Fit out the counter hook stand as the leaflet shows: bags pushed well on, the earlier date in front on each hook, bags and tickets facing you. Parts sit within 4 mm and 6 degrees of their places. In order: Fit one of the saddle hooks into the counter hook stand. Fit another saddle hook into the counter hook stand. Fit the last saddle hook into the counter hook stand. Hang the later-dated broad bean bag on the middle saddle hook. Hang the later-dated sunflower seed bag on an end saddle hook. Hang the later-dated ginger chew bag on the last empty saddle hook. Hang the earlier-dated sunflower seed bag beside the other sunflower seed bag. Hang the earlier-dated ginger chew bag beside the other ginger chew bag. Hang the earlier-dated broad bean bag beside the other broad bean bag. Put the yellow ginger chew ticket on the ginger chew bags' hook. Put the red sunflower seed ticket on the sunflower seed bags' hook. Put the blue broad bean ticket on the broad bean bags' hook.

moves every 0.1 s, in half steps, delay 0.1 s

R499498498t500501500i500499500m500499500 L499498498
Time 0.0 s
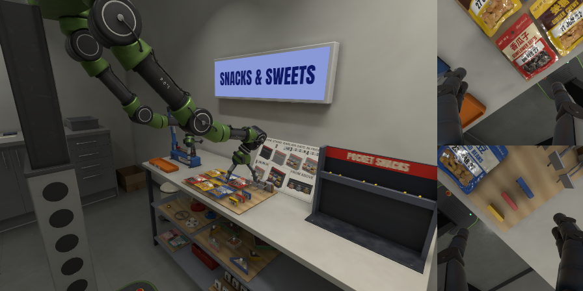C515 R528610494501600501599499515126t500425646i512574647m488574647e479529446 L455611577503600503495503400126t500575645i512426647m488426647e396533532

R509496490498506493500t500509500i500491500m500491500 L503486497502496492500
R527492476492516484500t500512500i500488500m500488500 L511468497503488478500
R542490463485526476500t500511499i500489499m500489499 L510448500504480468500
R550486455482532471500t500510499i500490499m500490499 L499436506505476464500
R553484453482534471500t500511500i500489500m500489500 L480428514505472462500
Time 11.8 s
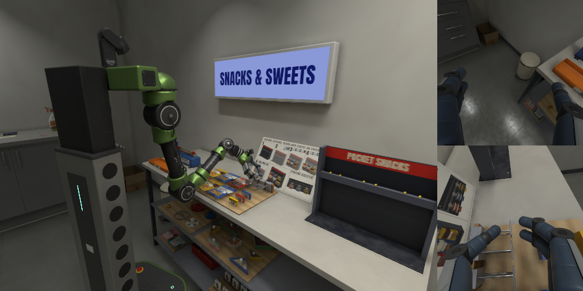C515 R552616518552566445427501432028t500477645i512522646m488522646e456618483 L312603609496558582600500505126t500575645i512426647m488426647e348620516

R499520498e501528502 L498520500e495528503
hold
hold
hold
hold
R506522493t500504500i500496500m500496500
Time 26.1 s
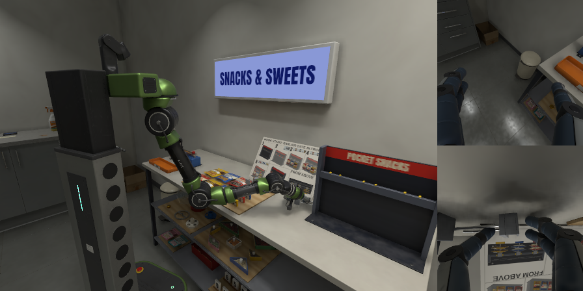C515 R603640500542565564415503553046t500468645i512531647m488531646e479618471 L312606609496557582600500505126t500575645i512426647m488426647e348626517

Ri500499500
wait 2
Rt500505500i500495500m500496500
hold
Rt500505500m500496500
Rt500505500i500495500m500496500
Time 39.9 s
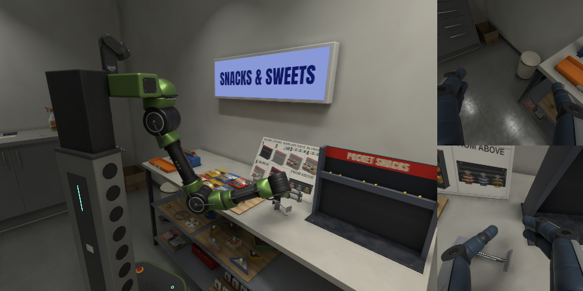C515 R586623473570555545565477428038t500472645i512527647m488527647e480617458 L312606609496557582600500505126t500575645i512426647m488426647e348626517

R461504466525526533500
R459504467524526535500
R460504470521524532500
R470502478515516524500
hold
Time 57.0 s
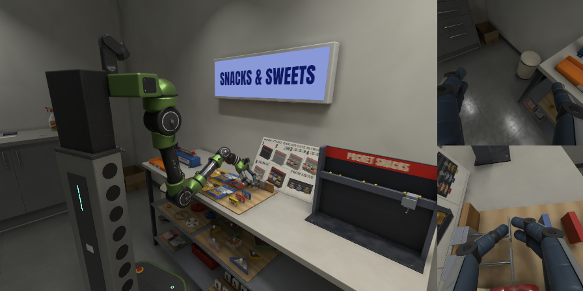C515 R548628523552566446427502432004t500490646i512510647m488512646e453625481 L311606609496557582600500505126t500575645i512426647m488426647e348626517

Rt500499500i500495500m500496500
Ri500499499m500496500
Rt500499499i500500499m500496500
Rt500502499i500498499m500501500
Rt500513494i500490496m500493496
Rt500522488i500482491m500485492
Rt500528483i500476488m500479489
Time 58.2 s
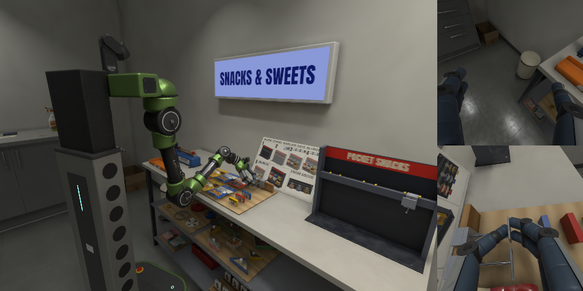C515 R548627523552566446427502432000t500492644i512505646m488506645e453625482 L312606609496558582600500505126t500575645i512426647m488426647e348626517

R499442498
R499428498
R502420490
R510420474
R523430446
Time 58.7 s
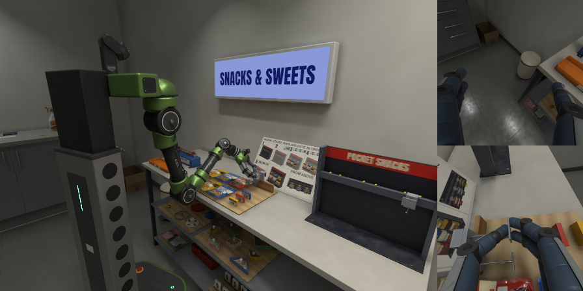C515 R548614522552566446427502432000t500492644i512505646m488506645e457623485 L311606609496557582600500505126t500575645i512426647m488426647e348626517

R537442416500500502500
R544452393t500526485
R550456380
R551458376498500500500
R551460376
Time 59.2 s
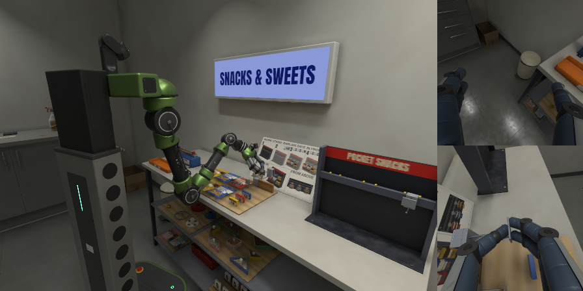C515 R556603504552566446427501432000t500492644i512505646m488506645e462623484 L311606609496557582600500505126t500575645i512426647m488426647e348626517

R551460376498500500500
R553460377i500477487
R556460378
R560462381
R567462385498500500500
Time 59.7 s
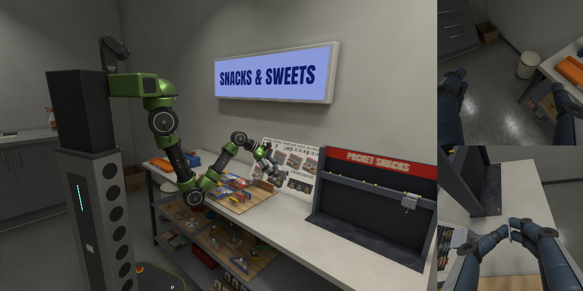C515 R568595479551566445427500432000t500492644i512505646m488506645e469621479 L311606609496557582600500505126t500575645i512426647m488426647e348626517

R572464390
R577464393
R583464397500500500500
R589464398
R592466401
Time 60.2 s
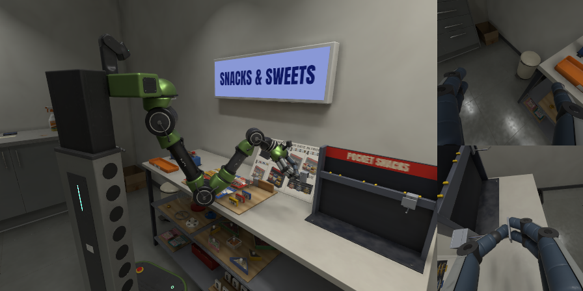C515 R584588457551566445427499432000t500492644i512505646m488506645e484616473 L312606609496557582600500505126t500575645i512426647m488426647e348626517

R592466403
R593466403
R593466403
R593466405
R593470414
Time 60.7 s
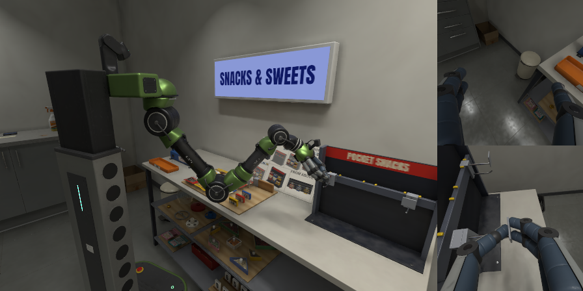C515 R604582437551566445427499432000t500492644i512505646m488506645e500606464 L312606609496557582600500505126t500575645i512426647m488426647e348626517

R592474426
R592482442
R594486461t500525485i500476486
R576492475
R548496489
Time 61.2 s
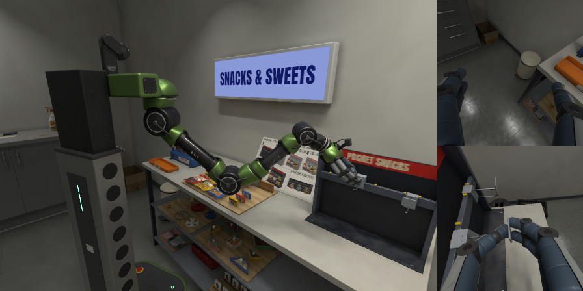C515 R623578424551566445427499432000t500492644i512505646m488506645e513593456 L312606609496557582600500505126t500575645i512426647m488426647e348626517

hold
hold
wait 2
R498498501
hold
R496496501
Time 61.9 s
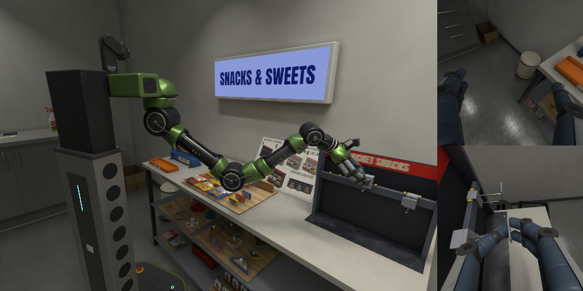C515 R628578423551566445427500432000t500492644i512505646m488506645e516589455 L312606609496557582600500505126t500575645i512426647m488426647e347626517

R495496503
hold
hold
Rt500525486
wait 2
R508498510502506499500
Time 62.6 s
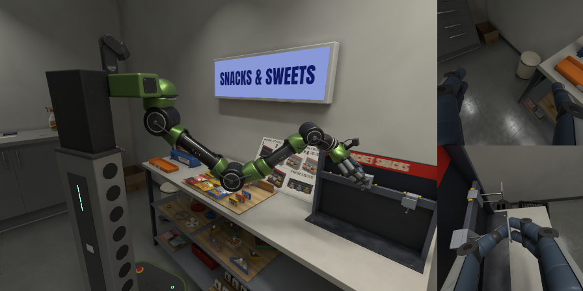C515 R628578423551566445427500432000t500492644i512505646m488506645e516589456 L312606609496557582600500505126t500575645i512426647m488426647e347626517

R518498519502510499500
R518506519502510499500
R510516511
R501526502
R498532500
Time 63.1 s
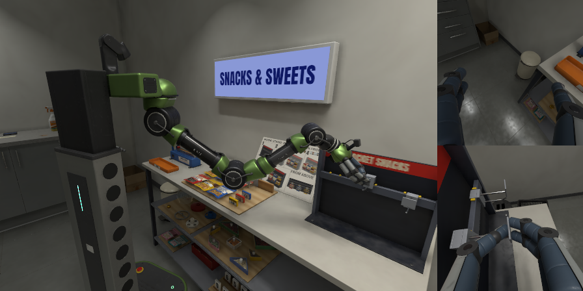C515 R631580426549566443424501436000t500492644i512505646m488506645e517588458 L312606609496557582600500505126t500575645i512426647m488426647e348626517

R498534500
R496536499
R496526501
hold
hold
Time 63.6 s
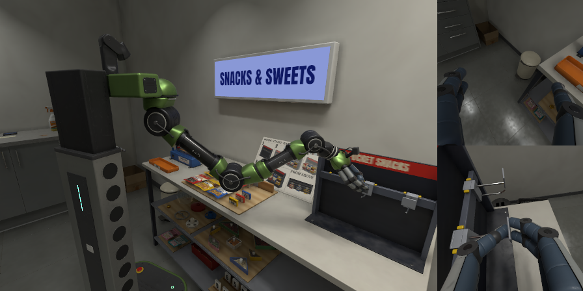C515 R631587426549566443424501436000t500492644i512505646m488506645e515591458 L312606609496557582600500505126t500575645i512426647m488426647e347626517

hold
hold
hold
R499498498
Rt500524487i500475485m500480489
R497496497
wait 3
Rt500513494i500487493m500490495
Rt500501500i500499500m500499500
Rt500499500i500501500m500501500
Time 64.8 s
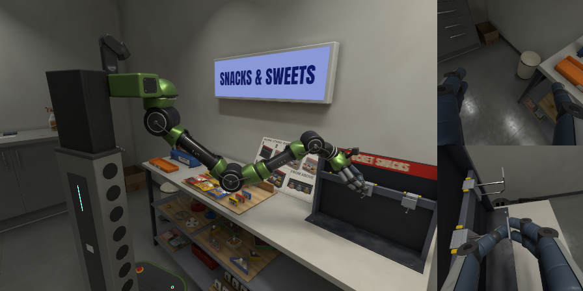C515 R631587426549566443424501436000t500491645i512505646m488506645e515591458 L312606609496557582600500505126t500575645i512426647m488426647e348626517

Rt500498500i500502500m500503500
Rt500497499i500503499m500503499
Rt500494500i500509500m500506500
Rt500494500i500508500
Rt500497500m500505501
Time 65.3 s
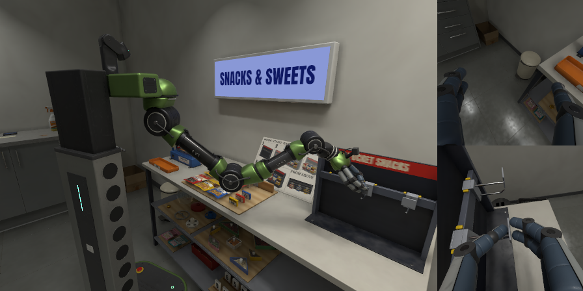C515 R630587426549566443424501436006t500487645i512510646m488510645e515591458 L312606609496557582600500505126t500575645i512426647m488426647e348626517

Rt500499500
hold
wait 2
R482478514t500494500i500507500m500507500
R466460529
R438454526
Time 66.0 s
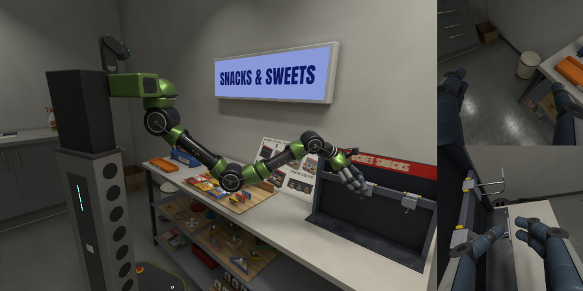C515 R630586426549566443424501436017t500482645i512517646m488517646e515591458 L312606609496557582600500505126t500575645i512426647m488426647e348626517

R417462513
R397476500
R388488502
R391502527500498500500
R398512555
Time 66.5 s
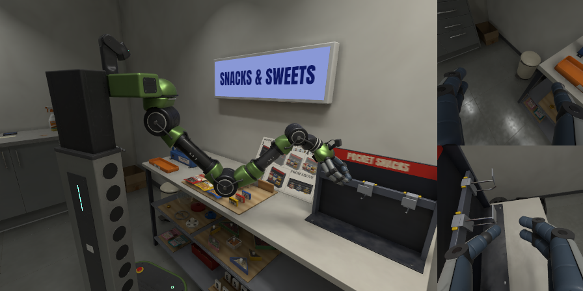C515 R614580430549566443424501435027t500477645i512522646m488522646e508599460 L312606609495557582600500505126t500575645i512426647m488426647e348626517

R404518582
R409522595500498500500
R409524602500496500500
R411524604
R413524604
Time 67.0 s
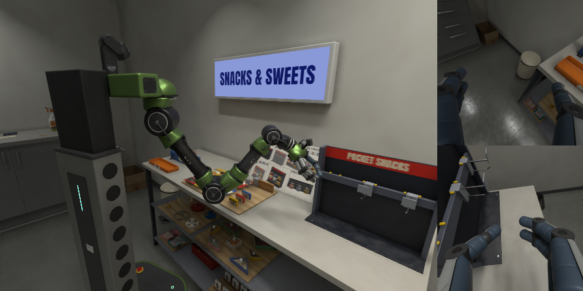C515 R595583445551566444425502433027t500477645i512522646m488522646e495610467 L312606609495557582600500505126t500575645i512426647m488426647e348626517

R415524605500498500500
R415526605500498500500
R416526607
R418526608500498500500
R422526609
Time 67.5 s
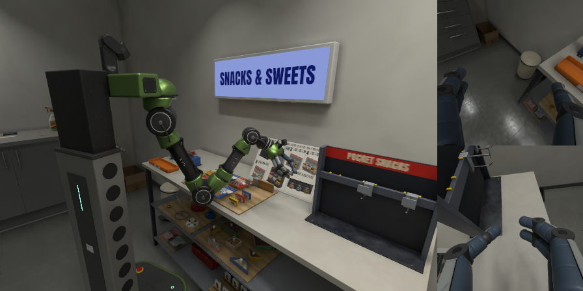C515 R578589467552565445427502432027t500477645i512522646m488522646e480618476 L312606609495558582600500505126t500575645i512426647m488426647e348626517

R424526609
R426526610
R426526612
R426526612
R426526612
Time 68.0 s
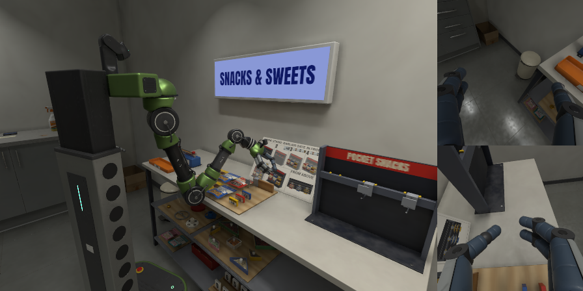C515 R562594490553565445427502432027t500477645i512522646m488522646e468622482 L312606609495557582600500505126t500575645i512426647m488426647e348626517

R426526610
R426526610
R427526612
R427526612
R428528610
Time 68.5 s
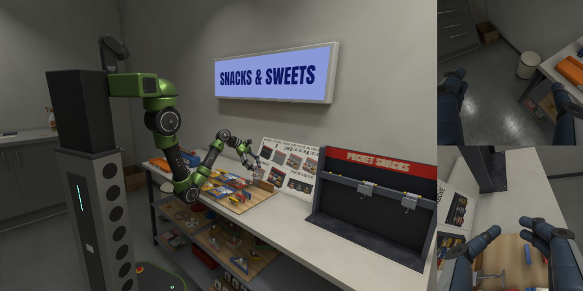C515 R547600514553565445427502432027t500477645i512522646m488522646e460623487 L311606609495557582600500505126t500575645i512426647m488426647e348626517

R431530605
R440534593
R457544566
R478556538
R500570508
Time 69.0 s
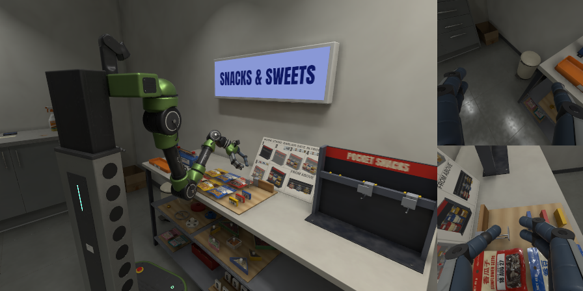C515 R534607534553565445427502432027t500477645i512522646m488522646e456622493 L311606609496558582600500505126t500575645i512426647m488426647e348626517

R515574487
R516556483
R509532488
hold
hold
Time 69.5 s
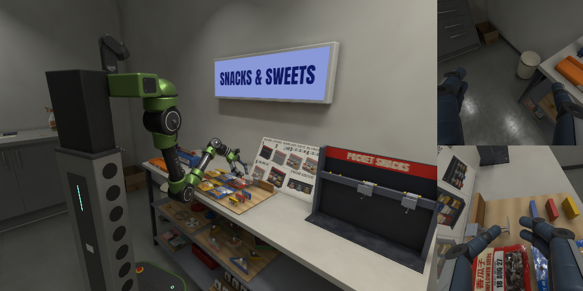C515 R535619534552565445427502432027t500477645i512522646m488522646e454623488 L311606609496557582600500505126t500575645i512426647m488426647e348626517

hold
hold
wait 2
R503498497
hold
hold
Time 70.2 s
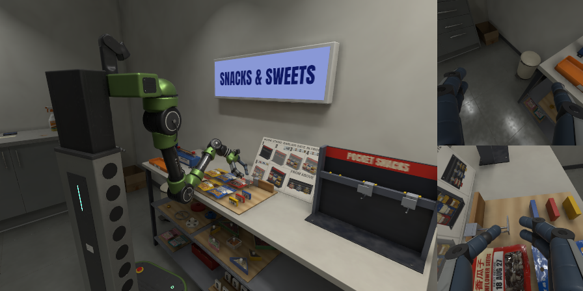C515 R536619534552565446427502432027t500477645i512522646m488522646e453624488 L311606609496557582600500505126t500575645i512426647m488426647e348626517

R500500498
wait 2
R506522493t500504500i500496500m500496500
R515542489502500500500
R521552482t500504500i500496500m500496500
R524548479t500504500i500495500m500496500
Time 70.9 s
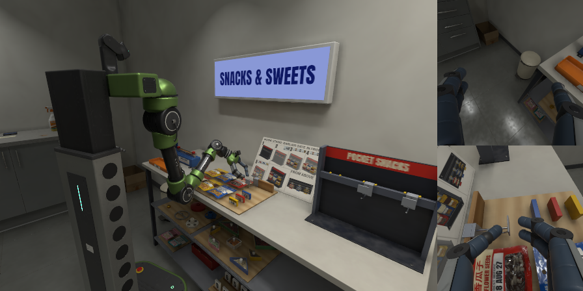C515 R537622533552565446427502432022t500480645i512520646m488519646e453624486 L311606609496558582600500505126t500575645i512426647m488426647e348626517

R517532481t500504500m500496500
Rt500504500i500496500m500496500
Rt500504500i500495500m500496500
R500500498t500504500m500496500
Rt500504500i500495500m500496500
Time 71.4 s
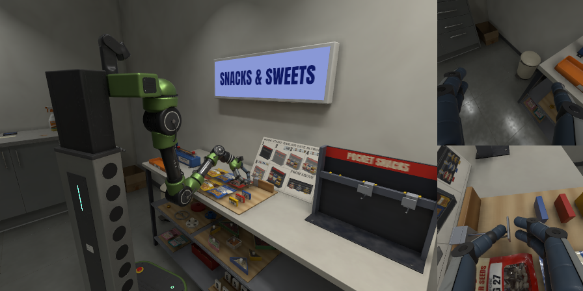C515 R540629531552566446427502432011t500486645i512514646m488514646e452624483 L311606609496557582600500505126t500575645i512426647m488426647e348626517

Rt500504500i500495500m500496500
Rt500502500i500495500m500495500
Rt500499500i500495500m500495500
Ri500496500m500495500
Rt500506497i500496498m500497498
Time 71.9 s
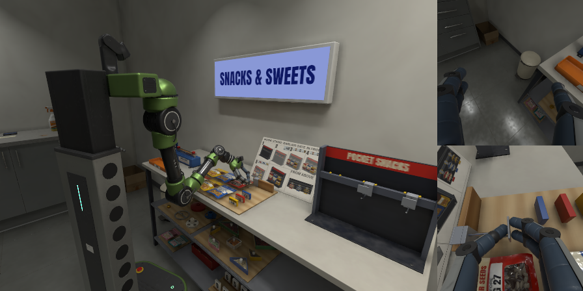C515 R540629531552566446427502432001t500489645i512507647m488508647e452624483 L311606609496557582600500505126t500575645i512426647m488426647e348626517

Rt500518492i500489494m500490495
Rt500526485i500482490m500483490
Rt500527484i500480489m500481490
hold
R499490498t500525485m500481490
R499474498
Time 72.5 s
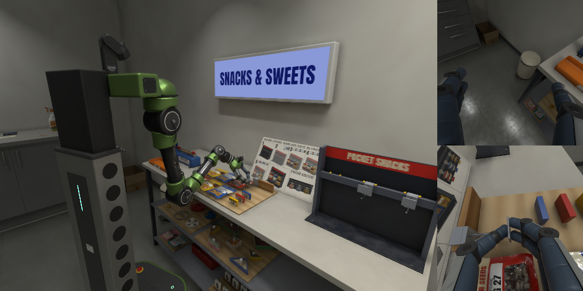C515 R540629531552566446427502432000t500492644i512505646m488505645e452624483 L312606609496558582600500505126t500575645i512426647m488426647e348626517

R499460498i500480489
R499452498
R499444498
R500434498
R501422502500498500500
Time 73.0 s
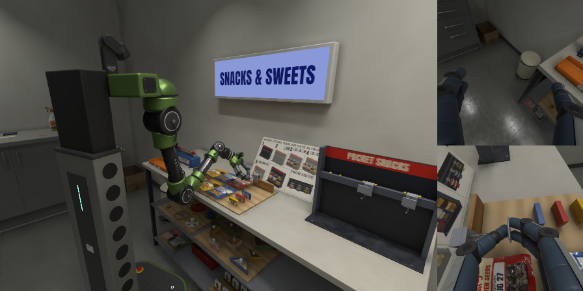C515 R540622531552566446427502432000t500492644i512505646m488506646e454624486 L311606609496557582600500505126t500575645i512426647m488426647e348626517

R502414507500496500500
R506406516500492500500
R511398530498484501500
R517392539498478501500
R520390546498476501500
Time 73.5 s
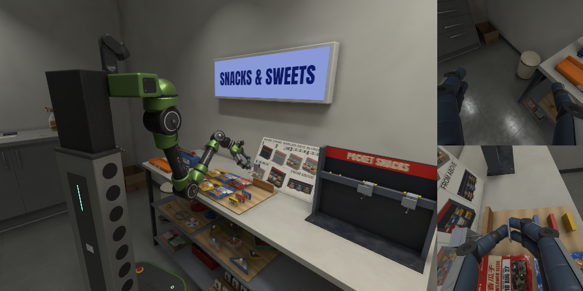C515 R541604533554566448430502429000t500492644i512505646m488506646e460621494 L311606609496557582600500505126t500575645i512426647m488426647e348626517

R517408539498478501500
R510440525
hold
hold
R500496498
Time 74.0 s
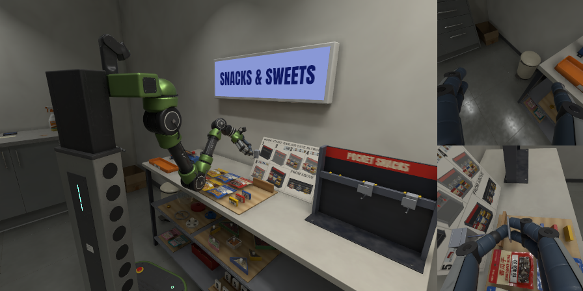C515 R544588541560566454440499420000t500492644i512505646m488506646e467616505 L311606609496557582600500505126t500575645i512426647m488426647e348626517

hold
B500499500
B496494497
B489484491
B482472484
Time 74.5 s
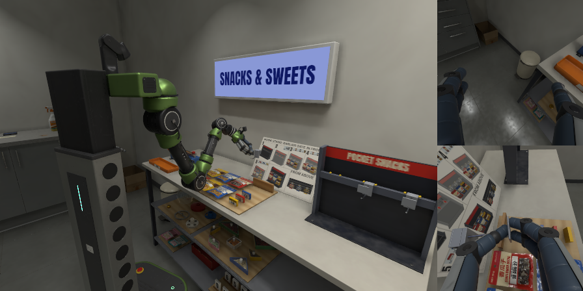C515 R546588539560565454439499420000t500492644i512505646m488506646e468615504 L313607609496558581600500505126t500575645i512426647m488426647e348626516

B475462479
B470455475
B467451473
B467450473
B468452473
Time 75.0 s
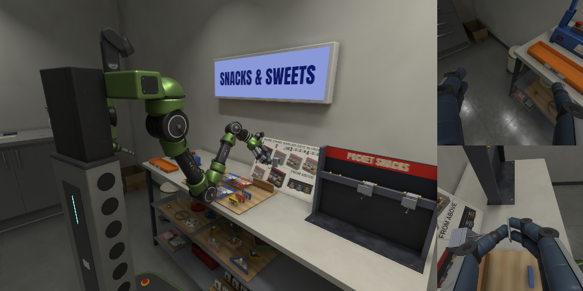C515 R564588498555566449432499426000t500492644i512505646m488506646e482616474 L339606589503557582600500496126t500575645i512426647m488426647e364626496

B471457475
B476465480
B482474485
B490484491
hold
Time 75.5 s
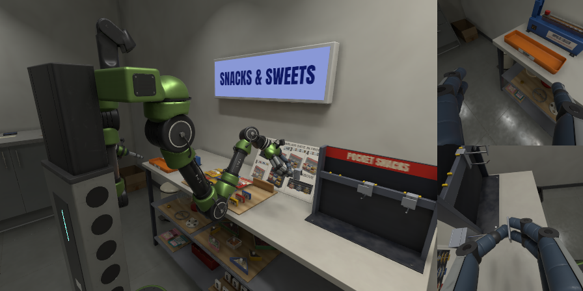C515 R577588463551566445427500432000t500492644i512505646m488506646e494615443 L359606571510557581599500488126t500575645i512426647m488426647e377626475

hold
Rt500524486i500479488m500481489
hold
hold
hold
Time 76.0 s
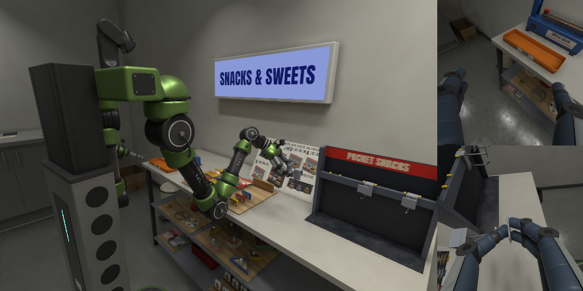C515 R576588464551566445427499432000t500492644i512505646m488506645e494615442 L359607572510558581599500488126t500575645i512426647m488426647e378626474

hold
hold
hold
hold
hold
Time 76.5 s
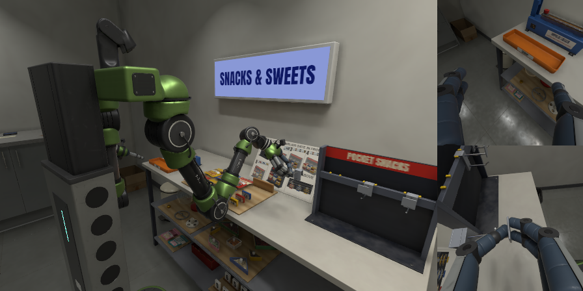C515 R577588463551566445427499432000t500492644i512505646m488506645e494615441 L359607571510558581599500488126t500575645i512426647m488426647e378626474

R525480473
R554464449
R575450430
R584448426
R586454432500500498500
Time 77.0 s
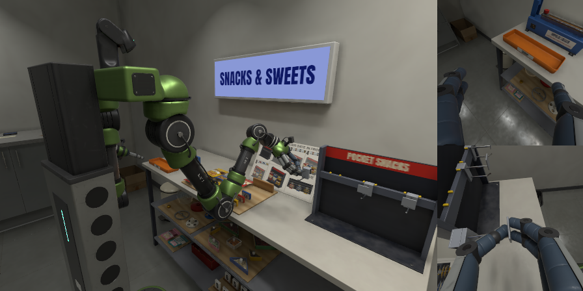C515 R585583456551566445427499432000t500492644i512505646m488506645e500613441 L359606571510557581599500488126t500575645i512426647m488426647e378626474

R585464445
R586478459
R581488472
R558494483
R531498491
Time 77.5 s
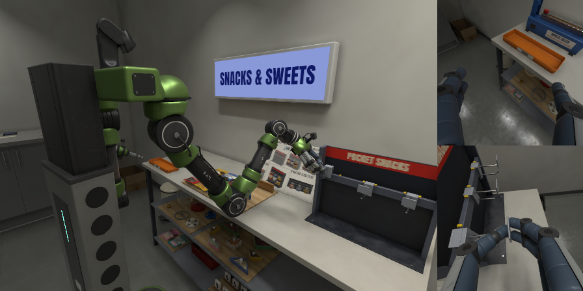C515 R603577446551566444427500432000t500492644i512505646m488506645e512607439 L359606571510557581599500488126t500575645i512426647m488426647e378626474

hold
hold
hold
R498498500
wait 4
R511500513502504500500
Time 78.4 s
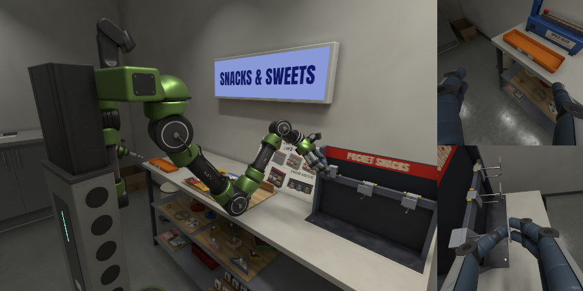C515 R605577446551565445427500432000t500492644i512505646m488506645e514606438 L359606571510557581599500488126t500575645i512426647m488426647e378626474

R523504522502508500500
R523512522
R516520512502504500500
R505528503
R499532498
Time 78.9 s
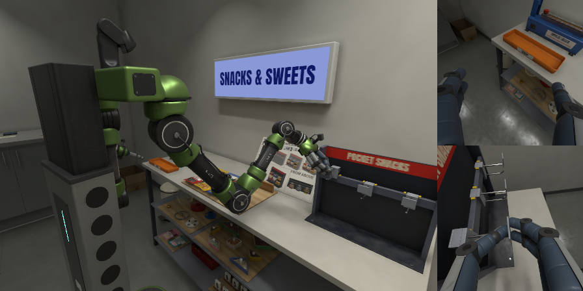C515 R609580449549566443424500435000t500492644i512505646m488506645e516604440 L359606571510558581599500488126t500575645i512426647m488426647e378626474

R499536498
R498536500
R498528500
hold
hold
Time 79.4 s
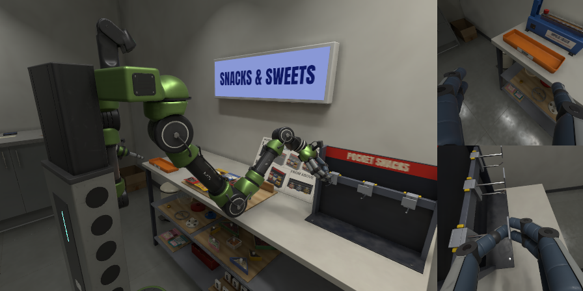C515 R609587449549567444424500435000t500492644i512505646m488506645e513607438 L359606571510557581599500488126t500575645i512426647m488426647e378626474

hold
hold
Rt500518491i500483491m500485492
Rt500506498i500494498m500495498
Rt500499500i500501500m500501500
Rt500498500i500502500m500502500
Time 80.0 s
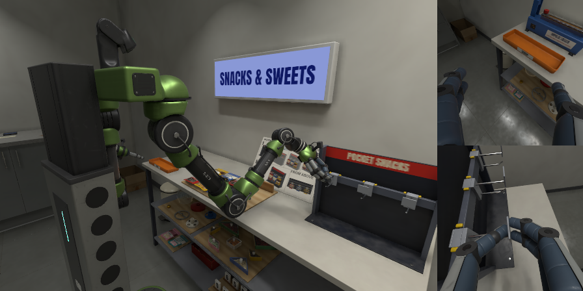C515 R609587449549567444424500435000t500491644i512506646m488507646e512608438 L359606571510557581599500488126t500575645i512426647m488426647e378626474

Rt500497500i500503500m500503500
Rt500497500i500504500m500504500
Rt500495500i500507500m500506500
Rt500497500i500506500
Rt500498501m500504501
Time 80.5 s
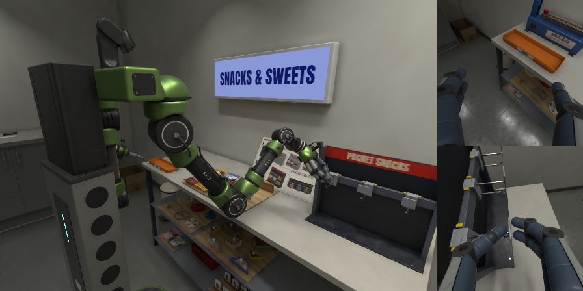C515 R609587449549567444424500434009t500485645i512512646m488512646e512608438 L359606571510557581599500488126t500575645i512426647m488426647e378626474

Rt500499501
Ri500501500
Ri500501500
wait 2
R482478514t500492500i500508500m500508500
R464460528t500483500i500517500m500517500
R436454526t500477500i500523500m500524500
